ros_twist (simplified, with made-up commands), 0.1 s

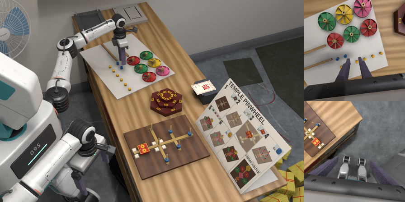R 372 32 236, 0 0 -100, 0 -100 0, 128. L 43 773 107, 1 -1 -100, 74 -68 1, 33. Base. Camera 782 -337 1160, -31 62 -73, 90 44 0

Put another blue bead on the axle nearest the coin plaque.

right_twist: {linear: {x: 0.000, y: 0.000, z: 0.000}, angular: {x: 0.00, y: 0.00, z: 0.00}}
right_gripper: {position: 0.128}
left_twist: {linear: {x: -0.089, y: 0.087, z: -0.133}, angular: {x: 0.00, y: 0.00, z: 0.00}}
left_gripper: {position: 0.033}
cmd_vel: {linear: {x: 0.000, y: 0.000}, angular: {z: 0.00}}
